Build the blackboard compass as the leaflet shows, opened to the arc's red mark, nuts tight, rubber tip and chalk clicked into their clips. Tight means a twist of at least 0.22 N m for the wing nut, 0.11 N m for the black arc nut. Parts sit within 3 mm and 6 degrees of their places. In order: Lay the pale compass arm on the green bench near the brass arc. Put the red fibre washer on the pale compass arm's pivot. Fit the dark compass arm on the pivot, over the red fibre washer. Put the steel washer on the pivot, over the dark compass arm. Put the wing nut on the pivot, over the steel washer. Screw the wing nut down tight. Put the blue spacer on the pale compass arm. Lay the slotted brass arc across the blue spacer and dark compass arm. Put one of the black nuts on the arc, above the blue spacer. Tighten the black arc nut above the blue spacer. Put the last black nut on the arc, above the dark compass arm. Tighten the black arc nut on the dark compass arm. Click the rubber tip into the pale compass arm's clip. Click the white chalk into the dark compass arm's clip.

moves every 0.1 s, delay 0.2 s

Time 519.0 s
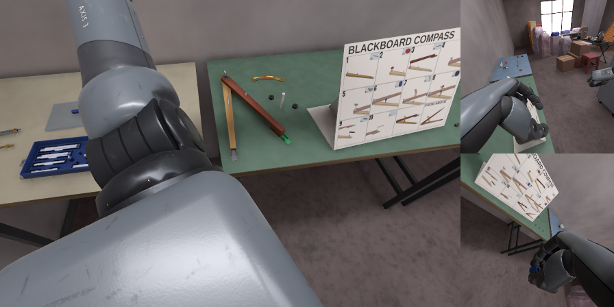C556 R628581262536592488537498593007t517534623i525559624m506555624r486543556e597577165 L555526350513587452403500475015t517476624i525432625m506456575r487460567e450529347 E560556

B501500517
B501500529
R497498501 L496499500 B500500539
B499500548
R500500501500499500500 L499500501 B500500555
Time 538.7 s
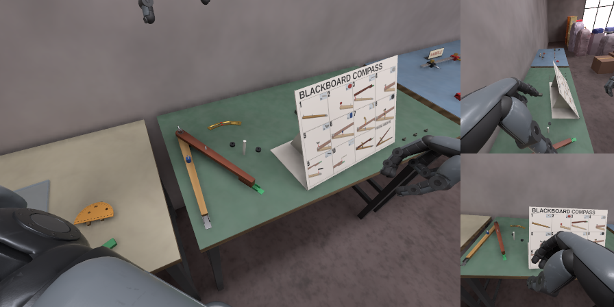C549 R575583304450586496492500600025t516526624i525567625m506568625r487540566e611595209 L475529360539587468436500423069t517512622i529396624m506456575r487460567e391532296 E525549

R500499500500500499500 L488515511502495502500
L487517513501494502500t500497500
R500500499 L486517513501494502500t500499500r500500501
L486517513502494503500t500488502i499512502m500500498r500500499
L486518513502493503500t500499500i500502500m500500501r500500501
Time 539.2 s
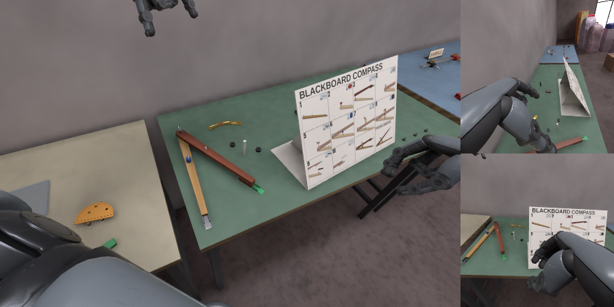C549 R575583304450587496492500600025t516526624i525567625m506568625r487540566e611595209 L470537366539588474444500417060t517505624i528401625m506456575r487460566e390540297 E525549

L487518514502493503500t500498499i500505499m500500501
L488519514502494503500i500499499m500500501r500500501
L490521514502493503500t500497499i500503499
L493524515502492503500t500496499i500504497e497503495
L496527516502492503500t500494496i500506494
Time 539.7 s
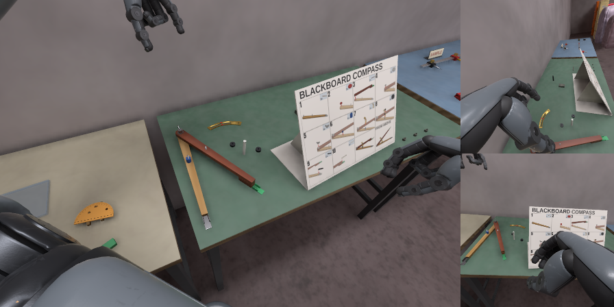C549 R575583304450587496492500600025t516526624i525567625m506568625r487540566e611595209 L462548374537591482455500410052t517500623i528408625m506456575r487460567e388548296 E525549

L498529517502492504500t500494493i500505493
L499531517502492504500t500493490i500504493
L500531518501491503500t500496493i500504493
L500531518501491503500t500495493i500505493
L500531517502491504500t500495494i500505494
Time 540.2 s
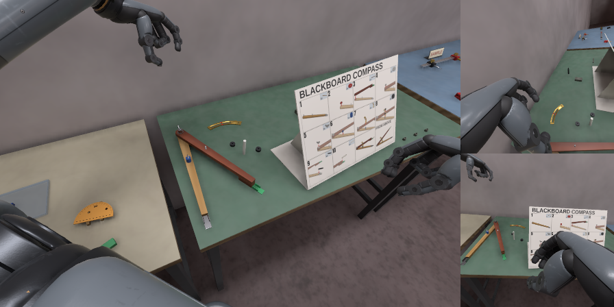C549 R575583304450587496492500600025t516526624i525567625m506568625r487540566e611595209 L460564384533594490470500405036t517490614i527418615m506456575r487460567e387547294 E525549

L501533517502491504500t500495495i500505496
L502535519502490504500t500495498i500505499
L503537521502489504500t500496499i500505500e507506514
L507541522502488505500i500503499e510535523
L513547524501487506500t501487497i499512496m500500497r500500498e516548527
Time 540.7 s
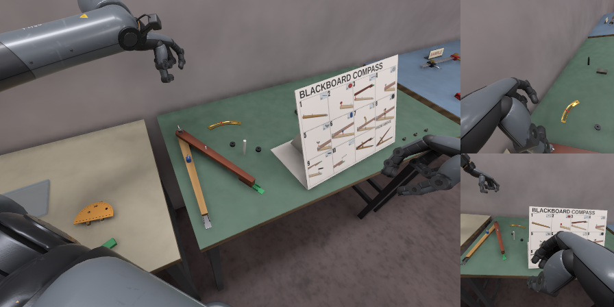C549 R575583304450587496492500600025t516526624i525567625m506568625r487540566e611595210 L460583394526597498487501401025t517483608i526426609m506456575r487460567e390543298 E525549

L517551525501485506500t500498500i500501500m500500499r500499500e524548530
L520552525501485506500t500491498i499509497m500500499r500499498
L525550523501485507500t499504501i500495502m500500502r500500501
L529549521500485507500
L534547518500485507500m500500501
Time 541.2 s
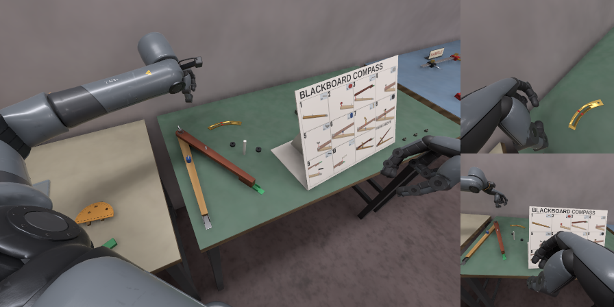C549 R575583304450587496492500600025t516526624i525567625m506568625r487540566e611595209 L469610407514599503513501401012t517474606i526434607m506456574r487459566e404568313 E525549

L538545514499485506500
R500500500 L539538511499486506500
L535531508500488505500
L526522505500492504500
L516514503500495503500
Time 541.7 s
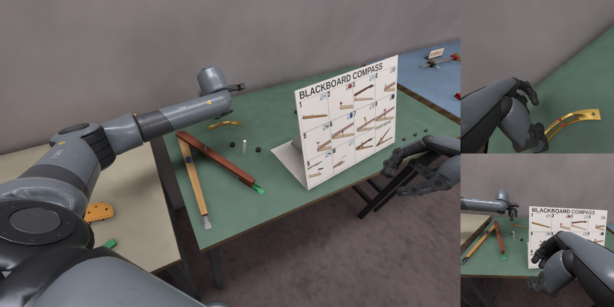C549 R575583304450587496492500600025t516526624i525567625m506568625r487540566e611595209 L486630413503600504535502406020t517479607i526428609m506456575r487460567e426581322 E525549

L507506502500497501500
L502502500
hold
hold
hold
hold
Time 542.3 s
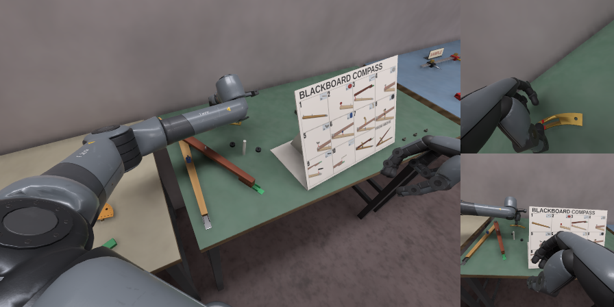C549 R575583304450587496492500600025t516526624i525567625m506568625r487540566e611595209 L492636415499600503541503409020t517479607i526428609m506456575r487460567e438584325 E525549

L501504500
L503508500
L504513499t501498500i500503499m500500499r500500499
L505516499500501500500i500502500m500501500r500500499
L503516499m500500499e503502500
L501512500t500496499i500503499m500500498r500500498
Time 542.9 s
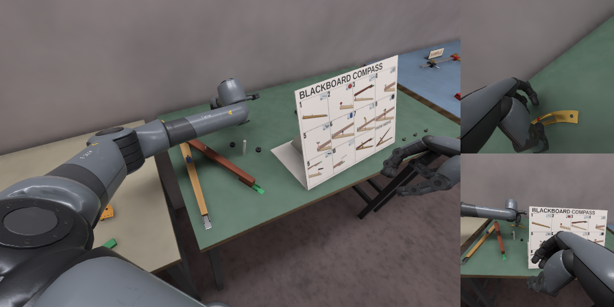C549 R575583304450587496492500600025t516526624i525567625m506568625r487540566e611595209 L494641414499600503541503409018t518478607i526430608m506456575r487460566e440586324 E525549

L500507500t500501500i500501500m500499500r500500501
L500505500t500499500i500502500m500500501r500499500
Li500500501r500500501
Li500501500
L500502500t500499501i500502500
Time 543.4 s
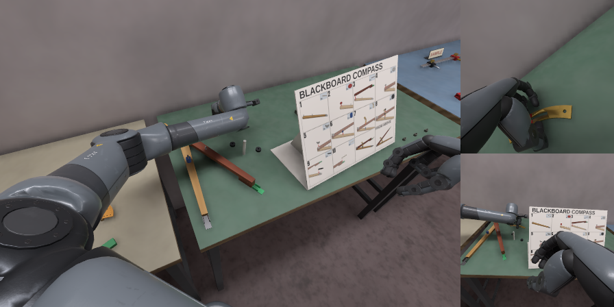C549 R575583304450587496492500600025t516526624i525567625m506568625r487540566e611595210 L494644415499600503541503409015t518476607i526432609m506456575r487459566e441586325 E525549

Lt500496501i500505500
Lt500496501
Lt500496500i500505500
Lt500497500i500505500
Lt500497500i500505500
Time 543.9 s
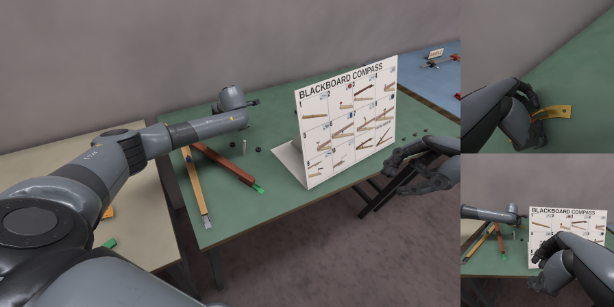C549 R575583304450587496492500600025t516526624i525567625m506568625r487540566e611595210 L494644415500600503541503409009t517473607i525437609m506456575r487460566e441586325 E525549

Li500505500
Lt500501500i500501499
Lt500499499i500503498m500500499r500500499
Lt501496498i500504497m500500497r500500497
Lt501495498i500505497
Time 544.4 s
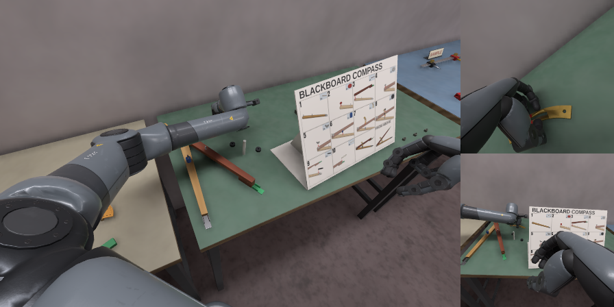C549 R575583304450587496492500600025t516526624i525567625m506568625r487540566e611595210 L494644415500600503541503409007t517472607i525441609m506456575r487460566e441586324 E525549

L499500500t500494498i499506497m500500497r500500497
L500497500t500495499m500500497r500500497
L500491500m500500497r500500497
L500485500m500500497r500500497
L499483500
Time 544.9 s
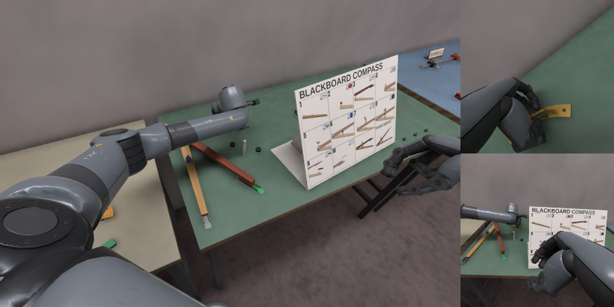C549 R575583304450587496492500600025t516526624i525567625m506568625r487540566e611595209 L494644414499600503541503409006t517471607i525441609m506456570r487460562e441586324 E525549

L500486499t501494497m500500497r500499497
L500492500
Lm500500497
Lr500499499
hold
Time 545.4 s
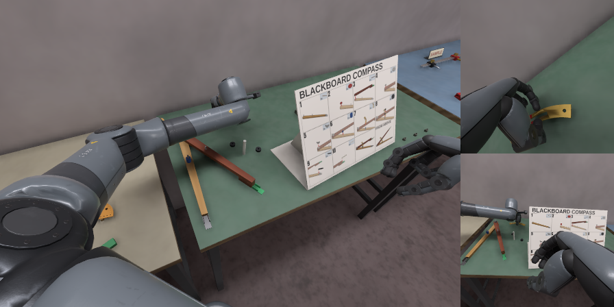C549 R575583304450587496492500600025t516526624i525567625m506568625r487540566e611595209 L494637414499600503541503409006t517471608i525441609m506456565r487459558e440584325 E525549

L500499499m500499499r500499499
L500497498500503500500
L499495497500508500500
L498491496500513500500
L498487494499519500500
L498483492499524500500
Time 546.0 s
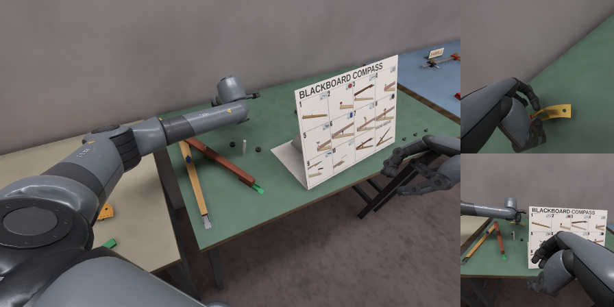C549 R575583304450587496492500600025t516526624i525567625m506568625r487540566e611595209 L494636414500600503536503407006t517471608i525441609m506455564r486458556e437584325 E525549

L497482490499527500500e468485494
L497480490499529500500e470481495
L497481490499529500500e473481494
L497483489500529500500
L496486486499529500500
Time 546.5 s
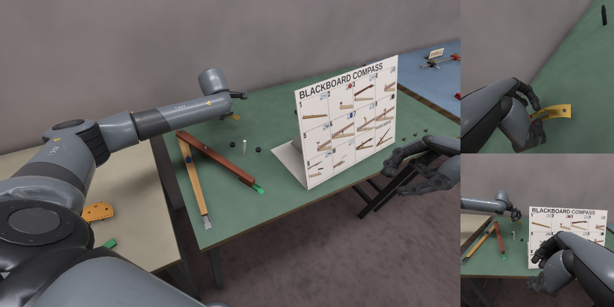C549 R575583304450587496492500600025t516526624i525567625m506568625r487540566e611595209 L493628409500600502492502400006t517471608i525441609m506455564r486458556e423577322 E525549

L495489484499529500500
L495491482499529500500
L495493481499529501500
L494495480499529501500
L494496480499529501500
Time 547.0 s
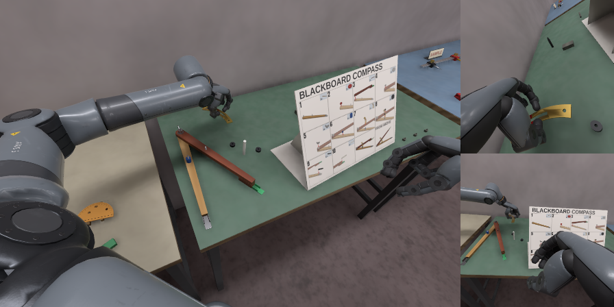C549 R575583304450587496492500600025t516526624i525567625m506568625r487540566e611595209 L490621401500600501437501422006t517471608i525441609m506455564r486458556e409567318 E525549

L494497479499529501500
L494499479499530501500
L494501480499530501500
L494502480499529501500
L494504479499529501500
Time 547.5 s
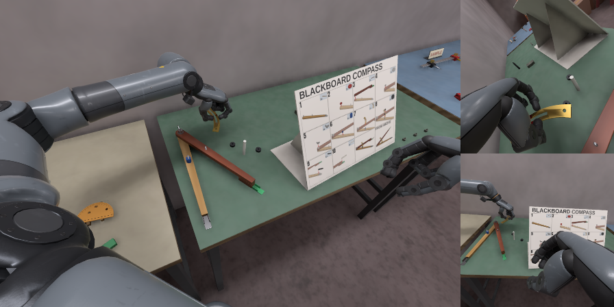C549 R575583304450587496492500600025t516526624i525567625m506568625r487540566e611595209 L487619391499600501408499462006t517471608i525441609m506455564r486458556e406563316 E525549

L494505479499529501500
L494506480499529501500
L494508481500529501500
L495509482500529501500e508503506
L496509485499526501500
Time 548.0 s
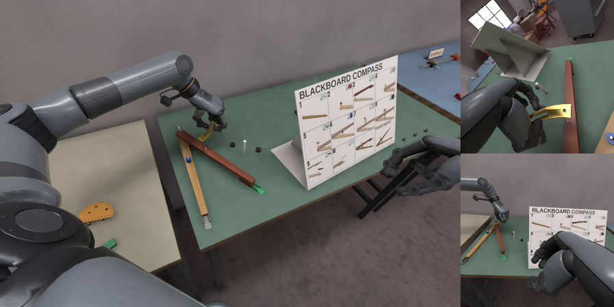C549 R575583304450587496492500600025t516526624i525567625m506568625r487540566e611595209 L484622379499600502402498520006t517471608i525441609m506455564r486458556e408566317 E525549

L496508487499522501500
L497507491500516500500
L498505494500510500500
L499502497
L500500499500501501500
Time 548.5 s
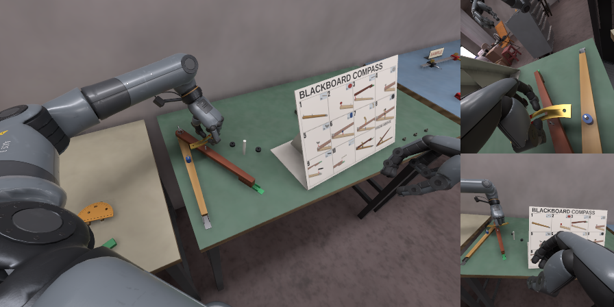C549 R575583304450587496492500600025t516526624i525567625m506568625r487540566e611595209 L482626372499600503417498556006t517471608i525441609m506455564r486458556e410567318 E525549

hold
Li499505498
L499500500
L498501499
L495504498
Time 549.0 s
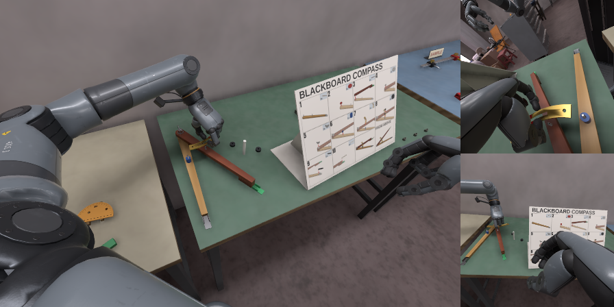C549 R575583304450587496492500600025t516526624i525567625m506568625r487540566e611595209 L481626372498600503419497559006t517471608i525441609m506455564r486458556e411568319 E525549

L492507496501500500500
L490508495
L492508495501501500500
L494508497
L497506499
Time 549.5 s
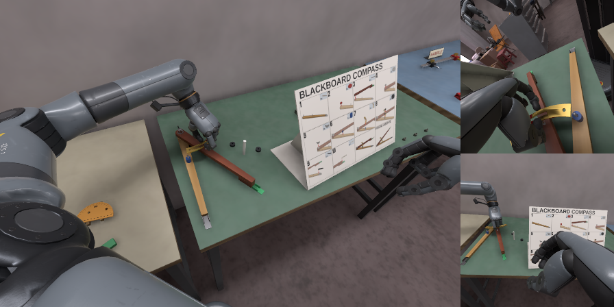C549 R575583304450587496492500600025t516526624i525567625m506568625r487540566e611595209 L478629370498600504419496559006t517471608i525441609m506455564r486458556e408568316 E525549

L499503500
L500501500
hold
hold
L500501500
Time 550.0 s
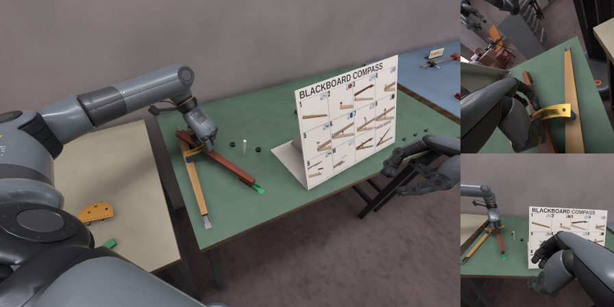C549 R575583304450587496492500600025t516526624i525567625m506568625r487540566e611595209 L477632370498600504420496560006t517471607i525441609m506455564r486458556e408568316 E525549

L500503500
L500504500
L501505500
L501505500
L500503500
L500501500
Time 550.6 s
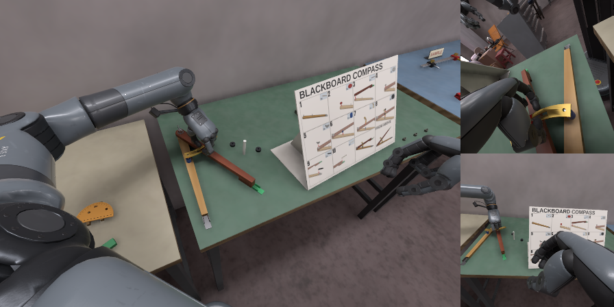C549 R575583304450587496492500600025t516526624i525567625m506568625r487540566e611595209 L477634370498600504420496560006t517471607i525441609m506455564r486458556e408570316 E525549

hold
hold
L500502500
L500504500
L500504499
L500504500t501496498i500504498
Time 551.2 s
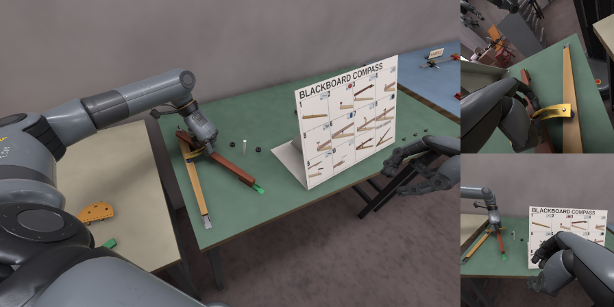C549 R575583304450587496492500600025t516526624i525567625m506568625r487540566e611595209 L477635370498600504420496560006t517471607i525441609m506455564r486458556e408570316 E525549

Lt500498499i500501499
Lt500501500i500499500
Lt500502500
Lt500503500i500498500
Lt500505500i501493500m500501503r500501502
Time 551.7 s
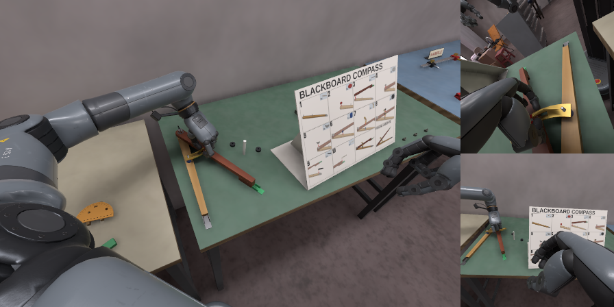C549 R575583304450587496492500600025t516526624i525567625m506568625r487540566e611595209 L477636370498600504420496560007t517471607i525440609m506455564r486458556e409571316 E525549

Lt500506500i501491500m500501507r500501505
Lt500503500m500501507r500500506
Lm500500506r500501506
Lm500500504r500501505
L500499499m500500503r500501504
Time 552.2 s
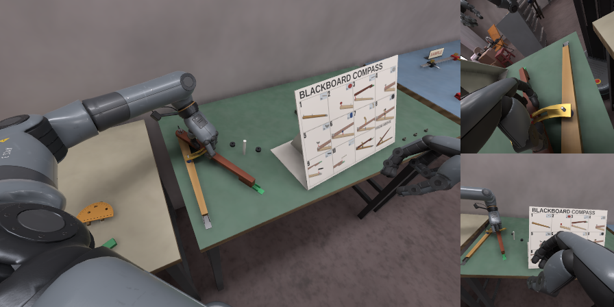C549 R575583304450587496492500600025t516526624i525567625m506568625r487540566e611595209 L477636370498600504420496560017t517477607i526431609m506456571r487459563e409571316 E525549

L500496499m500500502
L500491500
L500482500
L500475500
L500475500
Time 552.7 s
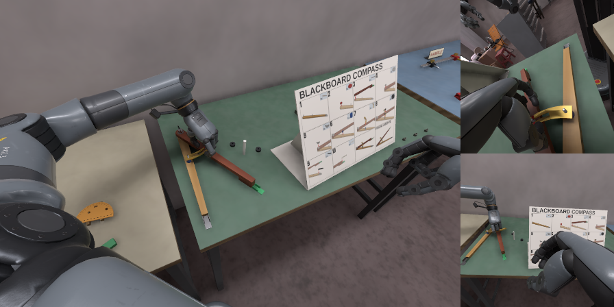C549 R575583304450587496492500600025t516526624i525567625m506568625r487540566e611595209 L477632370498600504420496560017t517477607i526431609m506456574r487460567e408569316 E525549

L500480499
L500489499
hold
hold
hold
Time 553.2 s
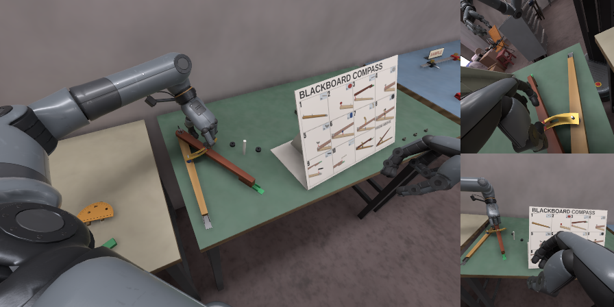C549 R575583304450587496492500600025t516526624i525567625m506568625r487540566e611595209 L477624370498600504420496560017t517477607i526431609m506456574r487460567e407566316 E525549

L502498501500497500500
L504495503500493500500t500501500i500499499e499493501
L507492504500487500500e497493499
L510490506499482500500i500499500e496496497
L513489508499478499500e496494498
L516489511500475499500
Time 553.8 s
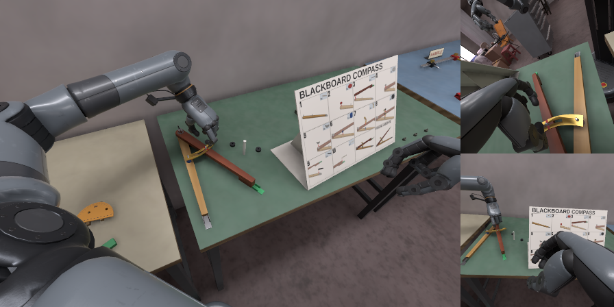C549 R575583304450587496492500600025t516526624i525567625m506568625r487540566e611595209 L479622371498600504412496548018t517478607i526430608m506456574r487460567e406564315 E525549

L519492512499473499500
L520496512499472498500t500501500i500499500
L520500513500472498500
L519504513500472499500t500501500
L518509511500472499500
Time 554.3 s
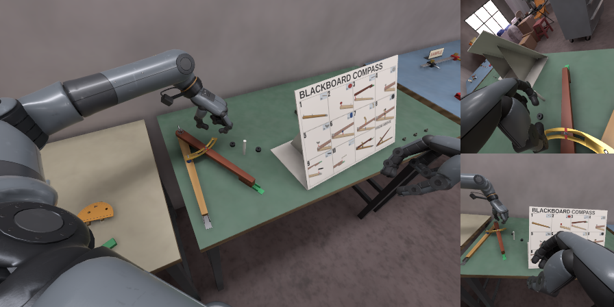C549 R575583304450587496492500600025t516526624i525567625m506568625r487540566e611595209 L488617377498600501400498501019t517478607i526429609m506456574r487460567e405562315 E525549

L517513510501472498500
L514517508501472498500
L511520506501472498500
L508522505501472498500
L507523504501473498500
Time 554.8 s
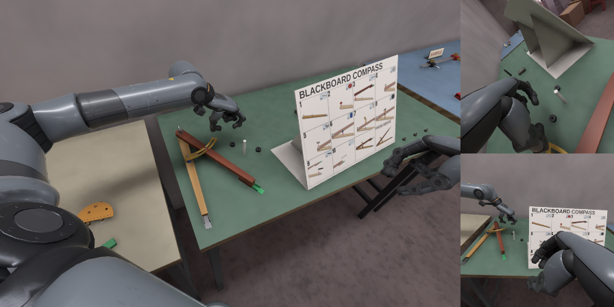C549 R575583304450587496492500600025t516526624i525567625m506568625r487540566e611595209 L497623383500600500413500451020t517479607i526428609m506456574r487460567e406566316 E525549

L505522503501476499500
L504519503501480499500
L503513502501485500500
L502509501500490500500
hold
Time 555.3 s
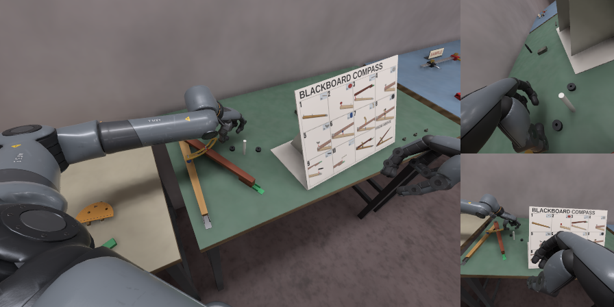C549 R575583304450587496492500600025t516526624i525567625m506568625r487540566e611595209 L501634385503600501442503419020t517479607i526428609m506456574r487460567e410578314 E525549

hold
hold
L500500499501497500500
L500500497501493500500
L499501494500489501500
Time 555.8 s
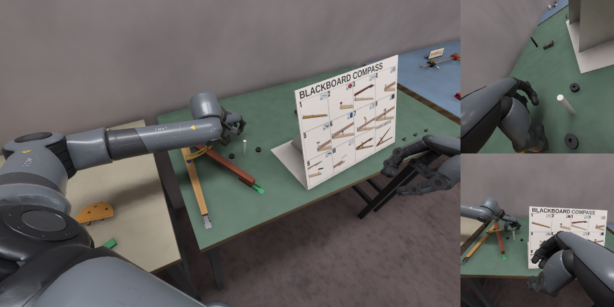C549 R575583304450587496492500600025t516526624i525567625m506568625r487540566e611595209 L501636385503600502447503415020t517479607i526428609m506456574r487460567e411579314 E525549

L499500492500484502500
L500500490501479502500
L499500489502476502500e511512500
L499500488501475502500e514512502
L499499488501474503500e518514503
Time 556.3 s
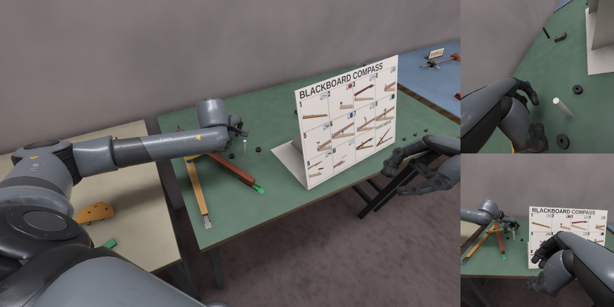C549 R575583304450587496492500600025t516526624i525567625m506568625r487540566e611595209 L501636382500600503470503405020t517479607i526428609m506456574r487460567e413584313 E525549

L499500488501473503500e522515504
L500500488500474503500
L500501488500474503500
L499501489500475503500
L499500491500478503500
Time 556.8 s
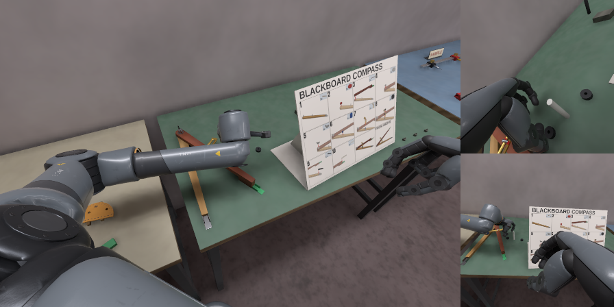C549 R575583304450587496492500600025t516526624i525567625m506568625r487540566e611595209 L500636374493600503522505403020t517479607i526428609m506456574r487460567e425593314 E525549

L500500492499481502500
L500500494499487502500
L499500496499492501500
L499500498500496501500
hold
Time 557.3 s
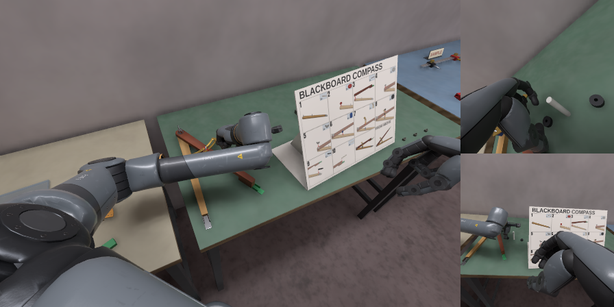C549 R575583304450587496492500600025t516526624i525567625m506568625r487540566e611595209 L499636370489599500554506416020t517479607i526428609m506456574r487460567e434598314 E525549

L500500500500500500500
hold
hold
L500503500t500499500i500501500
L500507500t501497500i500503500
L500512499t501498500i500502499
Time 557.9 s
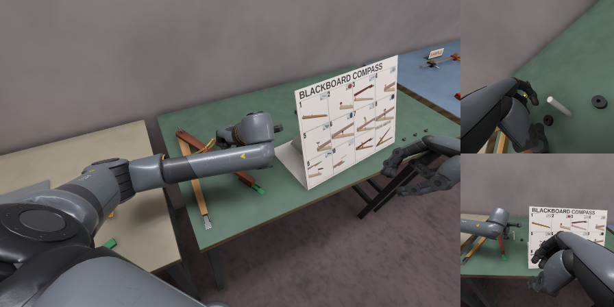C549 R575583304450587496492500600025t516526624i525567625m506568625r487540566e611595209 L499636370489599500556506417020t517479607i526429609m506456574r487460567e435598314 E525549

L501515499t501496499i500504498m500500498r500500498e498501499
L501515499500501499500t500501500i500501500m500500501r500500501
L500512500t500498500i500503500m500500499r500500499
L499509500t499500501i500500501m500500501r500500501
L499506500t500498500i500502500
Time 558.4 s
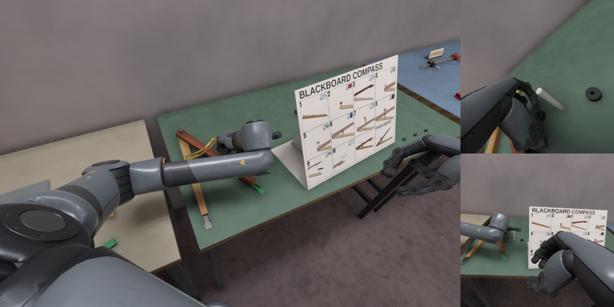C549 R575583304450587496492500600025t516526624i525567625m506568625r487540566e611595209 L499643369489599500555506417015t518476607i526432608m506456574r487460566e434599313 E525549

Lt499500500i500499501
hold
Lt500498501i500502501
Lt500496501i499505500
hold
Lt500496500i499506499
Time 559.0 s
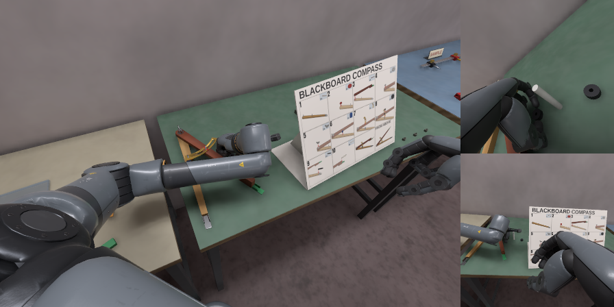C549 R575583304450587496492500600025t516526624i525567625m506568625r487540566e611595210 L499644370490599500555506417013t517475607i526434609m506456575r487460567e434599313 E525549

Li499505500
Lt500499500i500503500
Lt501499499i500502498r500500499
Lt501495498i500505496m500500497r500500497
Lt501493498i499507496
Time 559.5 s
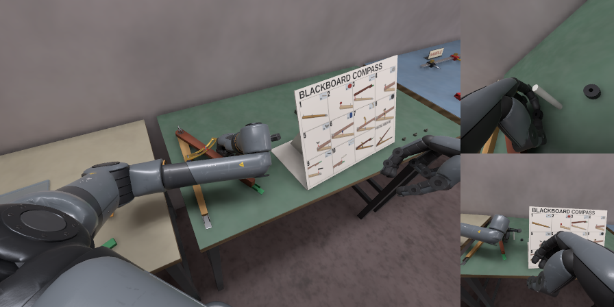C549 R575583304450587496492500600025t516526624i525567625m506568625r487540566e611595210 L499644370490599500555506417007t517472607i525440609m506456575r487460567e434599313 E525549

L500499500m500500497r500500497
L500496500t501492498i499508497m500500497r500500497
L500490500i499508497m500500497r500500497
L500485500t502491497i499508497m500500497r500500497
L500485500t503491497i499509496m500500497r500500497
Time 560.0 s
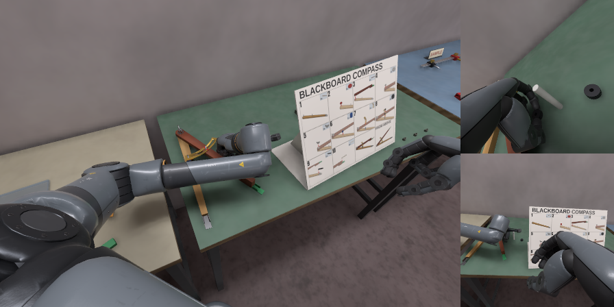C549 R575583304450587496492500600025t516526624i525567625m506568625r487540566e611595209 L499644369489599500555506417005t516470607i525441608m506456571r487459562e434599313 E525549

L500487500
L499492500m500500497r500499498
hold
hold
Lm500499498r500499499
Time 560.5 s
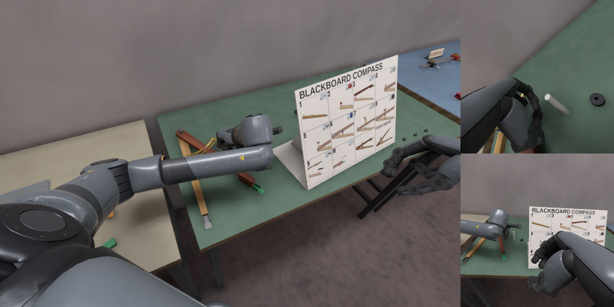C549 R575583304450587496492500600025t516526624i525567625m506568625r487540566e611595209 L499637369490599500555506417005t516470607i525442609m506456566r487459558e434598314 E525549

hold
Rt500496501i500506502m500496498
Rt500484502i502518503m500484486
Rt501471501i503530501m500479470
Rt501468497i503530497m500483460
Rt501477496m500492467
Rm500497484
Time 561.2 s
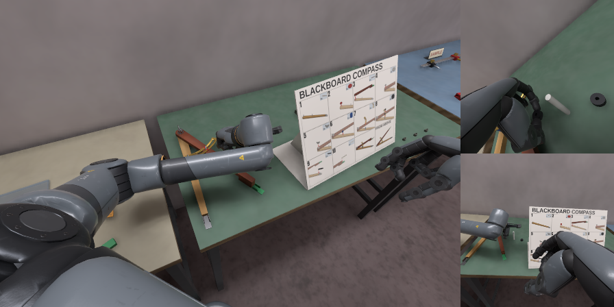C549 R575583304450587496492500600042t516510626i527586628m506551609r487540566e611595209 L499637369489599500555506417005t516470607i525442609m506455563r487458557e434598314 E525549

Rm500499494
Rm500500497
L500499500
L497494499500501500500
L493487498500503500500
